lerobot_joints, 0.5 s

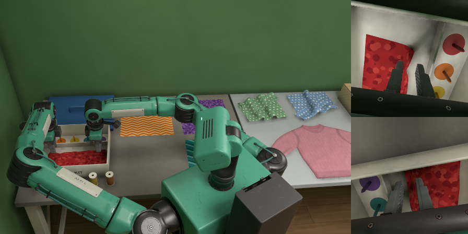R joints 96 -13 -93 54 97 -90 3, 622 194 42, 0 0 -100, -90 44 0, 22. L joints -63 141 50 73 117 -75 -93, 707 364 45, 1 0 -100, 89 -45 1, 22. Torso joints 447. Base. Camera -412 509 1136, 62 -43 -66, -53 -85 5
{"right_j1.pos": 96.4, "right_j2.pos": -13.0, "right_j3.pos": -92.7, "right_j4.pos": 54.0, "right_j5.pos": 97.3, "right_j6.pos": -89.8, "right_j7.pos": 2.9, "right_grip.pos": 20, "left_j1.pos": -63.3, "left_j2.pos": 141.2, "left_j3.pos": 49.6, "left_j4.pos": 73.1, "left_j5.pos": 116.8, "left_j6.pos": -75.1, "left_j7.pos": -93.0, "left_grip.pos": 20, "t1.pos": 447.4, "forward.pos": 0.0, "left.pos": 0.0, "turn_left.pos": 0.0}

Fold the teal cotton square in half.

{"right_j1.pos": 101.0, "right_j2.pos": -13.6, "right_j3.pos": -90.3, "right_j4.pos": 53.3, "right_j5.pos": 100.1, "right_j6.pos": -93.6, "right_j7.pos": 3.4, "right_grip.pos": 20, "left_j1.pos": -58.1, "left_j2.pos": 140.3, "left_j3.pos": 50.2, "left_j4.pos": 73.6, "left_j5.pos": 118.0, "left_j6.pos": -80.3, "left_j7.pos": -93.3, "left_grip.pos": 23, "t1.pos": 447.6, "forward.pos": 0.0, "left.pos": 0.0, "turn_left.pos": 0.0}
